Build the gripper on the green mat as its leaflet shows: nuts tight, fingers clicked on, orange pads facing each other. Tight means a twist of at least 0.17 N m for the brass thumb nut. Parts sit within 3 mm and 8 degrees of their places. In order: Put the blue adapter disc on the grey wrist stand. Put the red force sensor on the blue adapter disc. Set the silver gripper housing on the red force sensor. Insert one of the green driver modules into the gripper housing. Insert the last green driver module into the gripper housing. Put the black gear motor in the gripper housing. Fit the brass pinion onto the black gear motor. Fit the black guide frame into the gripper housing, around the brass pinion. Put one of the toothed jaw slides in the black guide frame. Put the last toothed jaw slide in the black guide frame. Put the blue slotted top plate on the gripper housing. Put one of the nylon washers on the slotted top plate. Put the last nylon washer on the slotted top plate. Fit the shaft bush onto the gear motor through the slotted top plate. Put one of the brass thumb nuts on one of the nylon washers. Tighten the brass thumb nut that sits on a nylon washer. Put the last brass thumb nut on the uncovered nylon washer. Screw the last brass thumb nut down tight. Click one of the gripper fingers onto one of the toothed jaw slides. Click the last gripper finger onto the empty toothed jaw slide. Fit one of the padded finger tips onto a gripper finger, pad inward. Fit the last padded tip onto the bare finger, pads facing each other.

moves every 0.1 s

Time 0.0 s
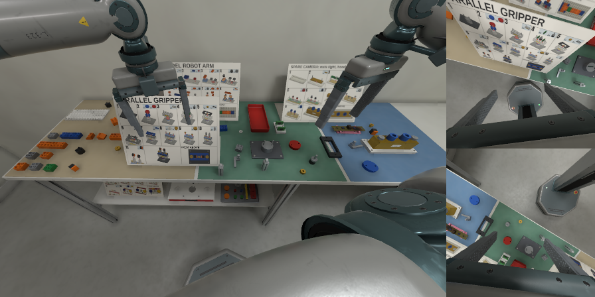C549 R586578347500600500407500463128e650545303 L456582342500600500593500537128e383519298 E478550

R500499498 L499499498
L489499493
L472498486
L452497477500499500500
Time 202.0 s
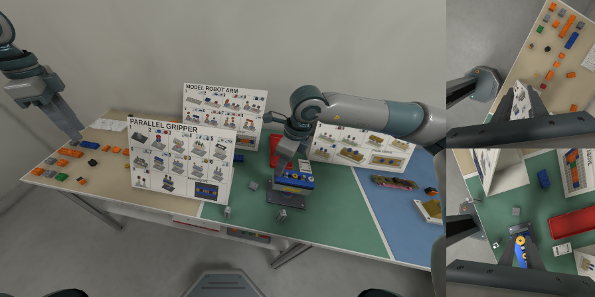C546 R550617337501600500560500580024e631557316 L390579345500600500458500591037e342534277 E500546

R502500500501577500500
R502500500501577500500
R502500500501577500500e502499499
R502499499500576500500
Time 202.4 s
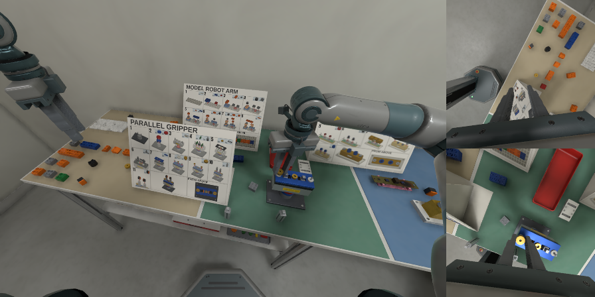C546 R550618337500600500600500508024e632558315 L390580345500600500458500591037e342534277 E500546

R502499499500576499500
R502499498500576499500
R502499498500576499500
R502499498501573500500e500500499
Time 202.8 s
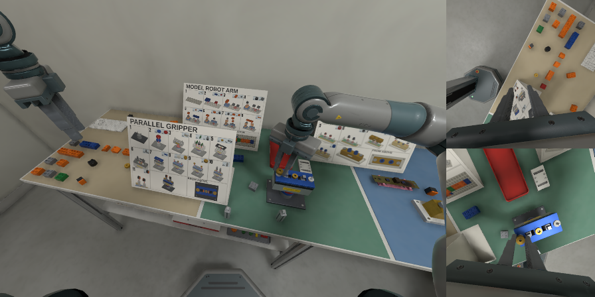C546 R551617337500600499565499424024e632557315 L390579345500600500458500591037e342534277 E500546

R502499498500553500500
R501499499500530500500
R501499499
hold
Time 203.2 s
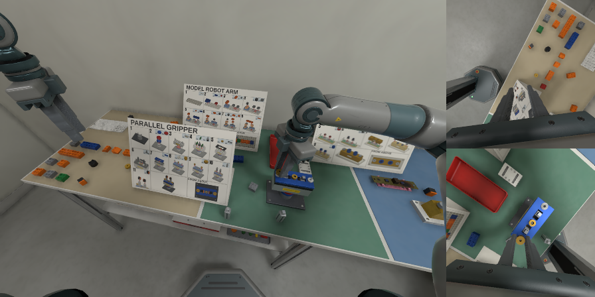C546 R551618337500600499525499403024e633558315 L390580344500600500458500591037e342534277 E500546

hold
hold
R501500499500501500515
R501500499500501500507
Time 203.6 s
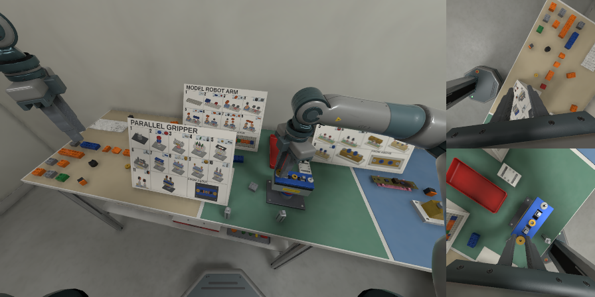C546 R551618337500600499524499403038e633558315 L390580345500600500458500591037e342534277 E500546

hold
hold
R501499499501487500500
R501499499501465500500
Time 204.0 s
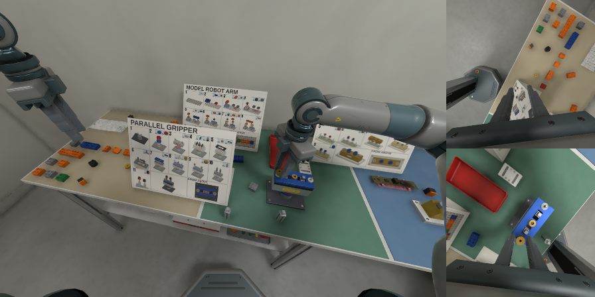C546 R551618337500600500530500404031e633559314 L390580344500600500458500591037e342534277 E500546

R500499498500444500500e500499501
R500499498500432500500
R500499499500427500500
R500499499500426500500
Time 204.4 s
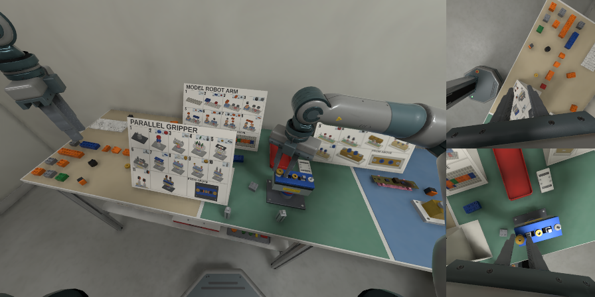C546 R551618336500600500585500448031e633558315 L390580345500600500458500591037e342534277 E500546

R500499499500425500500e499499501
R500499499500425500500
R501499499500425500500
R501499499499425500500
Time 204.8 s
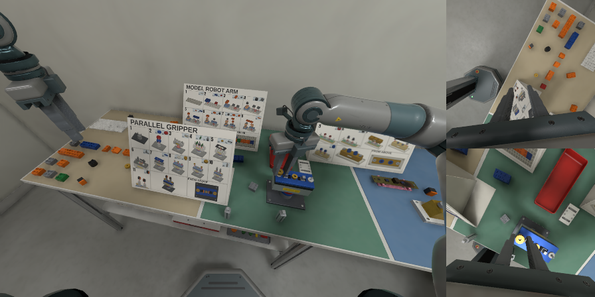C546 R551618336501600500596499528031e632558315 L390580345500600500458500591037e342534277 E500546

R501499499499425500500
R500499499499425501500e500501500
R500499499500425501500
R500499499500425501500
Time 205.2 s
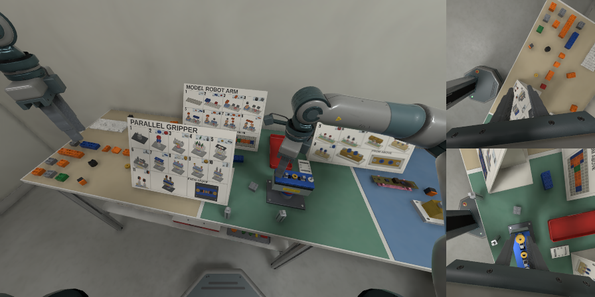C546 R551618336500600500545500589031e632558315 L390580344500600500458500591037e342534277 E500546

R500499499500425500500e499500501
R501500499500425500500
R501500498500425500500
R501500498499425500500
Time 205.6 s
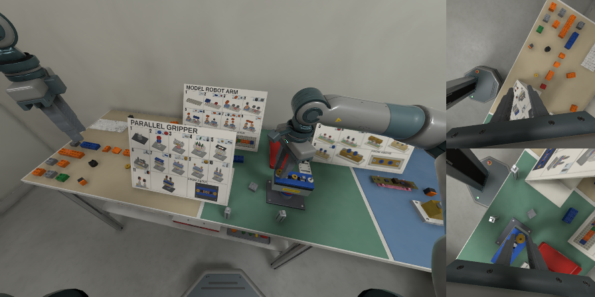C546 R551618336500600500464500593031e633559315 L390581345500600500458500591037e342534277 E500546

R500499498500425500500e499499501
R500499499500425500500
R500499499500424500500
R500499499500424500500
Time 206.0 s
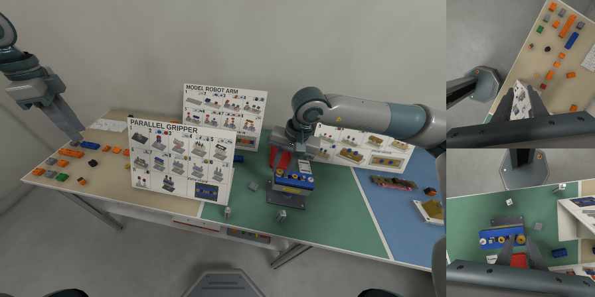C546 R551618336500600500407500537031e633558315 L390580344500600500458500591037e342534277 E500546

R500499499500425500500e499500501
R500499499500425500500
R501499499500425500500
R501499499500425500500
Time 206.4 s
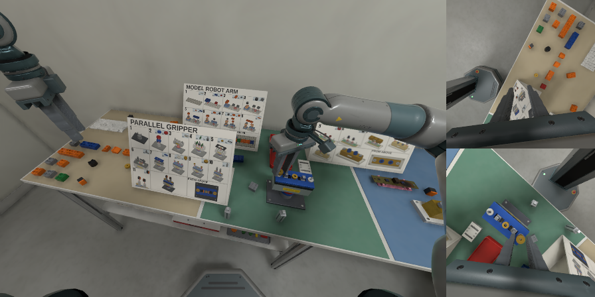C546 R551617336500600500410500456031e632558315 L390580345500600500458500591037e342534277 E500546

R501499499500437500500
R501500499500459500500
hold
hold
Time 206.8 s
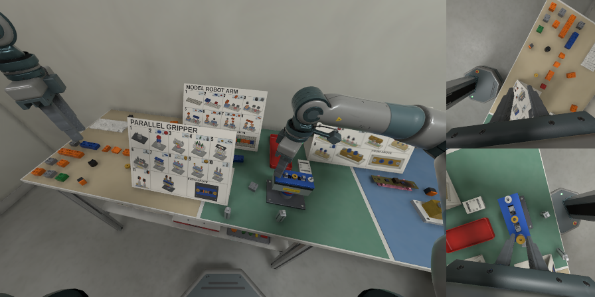C546 R551618336500600500438500421031e632559315 L390580345500600500458500591037e342534277 E500546

R500499499
Re499496501
hold
hold
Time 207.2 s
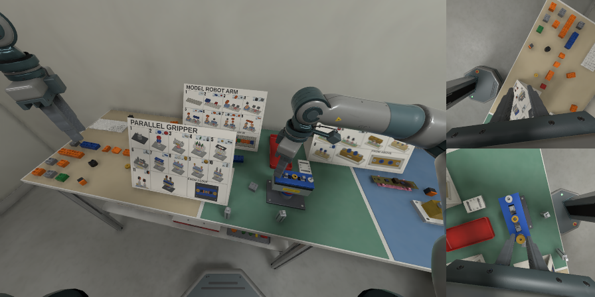C546 R550618336500600500439500421031e632559315 L390580345500600500458500591037e342534277 E500546

hold
R501499499500500500487
hold
hold
hold
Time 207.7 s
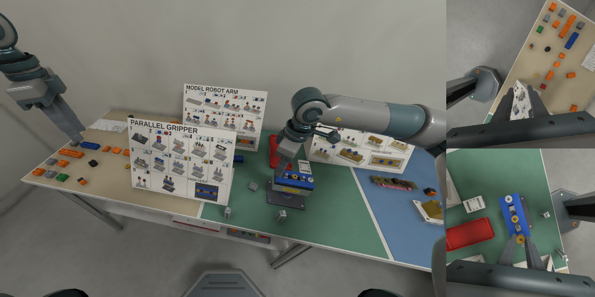C546 R550618336500600500439500421024e632558315 L390580344500600500458500591037e342534277 E500546

R501499499500504500500
R501499499500523500500
R501499499500546500500
R501499499500564500500
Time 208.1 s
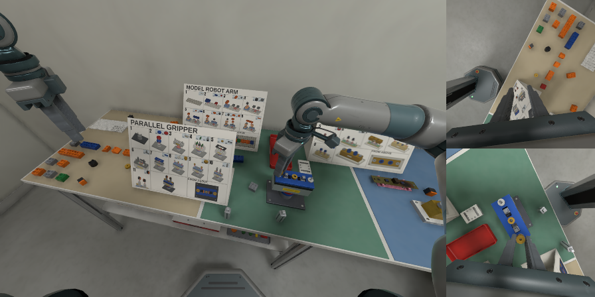C546 R551618336500600500419500441024e632559315 L390580344500600500458500591037e342534277 E500546

R501499499500572500500e498500501
R501499499500575499500
R501499499500576499500
R501499499501577500500e498500501
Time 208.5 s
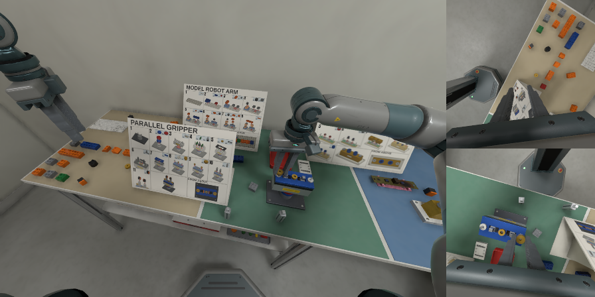C546 R551618336500600500402501519024e632559315 L390580345500600500458500591037e342534277 E500546

R501500499501577500500
R501500499501576500500e500498500
R501500498500576500500
R501500499500576500500
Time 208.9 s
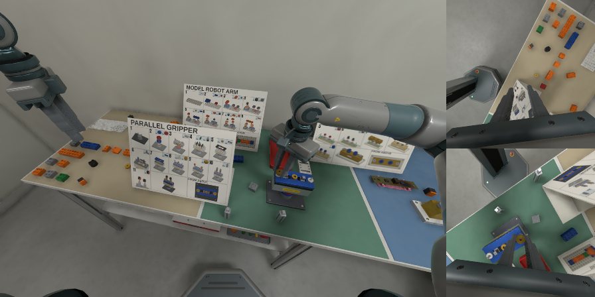C546 R551618336500600500440500580024e632559315 L390580345500600500458500591037e342534277 E500546

R501500499500577500500
R501500499501577500500e501498500
R501500498501577500500
R501500498501576500500
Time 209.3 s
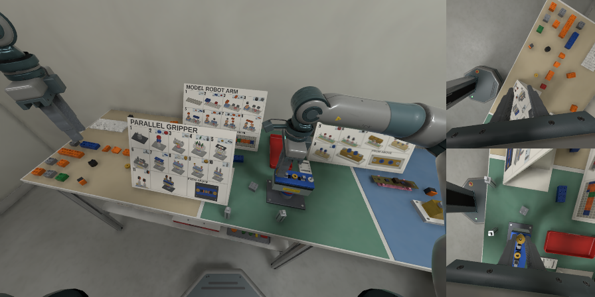C546 R551617336500600500530500595024e632558315 L390580345500600500458500591037e342534277 E500546

R501500499500576500500
R501500499500576500500
R501500499500576500500
R501499498501576500500e500499500
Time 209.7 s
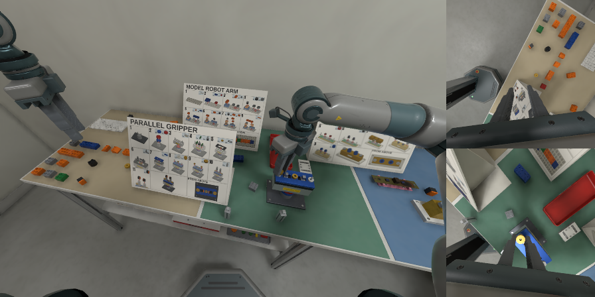C546 R550617336500600500591500541024e632558315 L390580344500600500458500591037e342534277 E500546

R501499498500577499500
R501500498500577499500
R501500499500577500500e498500501
R501500499500576500500
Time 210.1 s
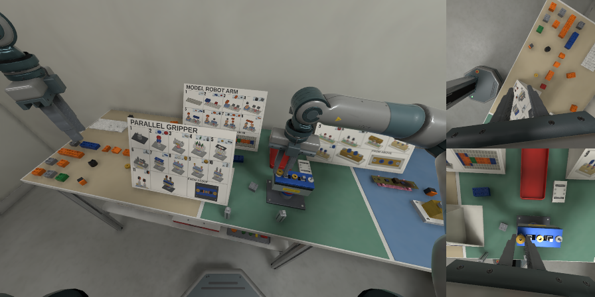C546 R551618336500600500591500459024e632558315 L390580344500600500458500591037e342534277 E500546

R501500499500576500500
R501500499500575500500e498499501
R501499499500558499500
R501499499500535499500
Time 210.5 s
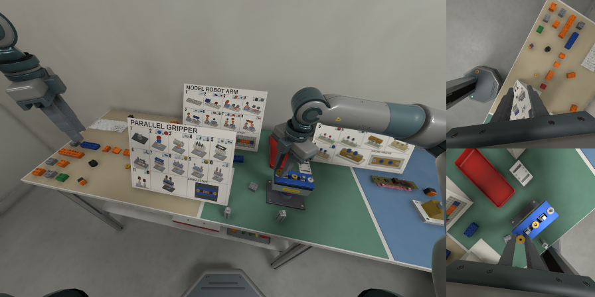C546 R550618336500600500539500408024e632558315 L390580344500600500458500591037e342534277 E500546

hold
R501499499500505500500
hold
hold
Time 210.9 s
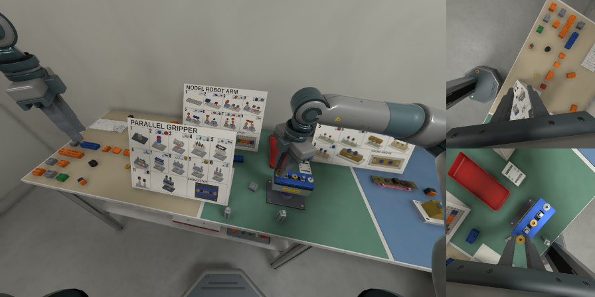C546 R551618336500600500532500405024e632558315 L390580344500600500458500591037e342534277 E500546

R501499499500500500515
R501499499500500500507
hold
hold
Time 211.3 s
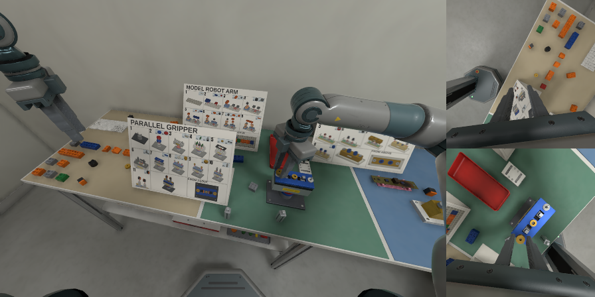C546 R551618336500600500531499405031e632558315 L390580345500600500458500591037e342534277 E500546

R500500499500491500500
R500500499500469500500
R500500498500448500500
R501499498500433500500
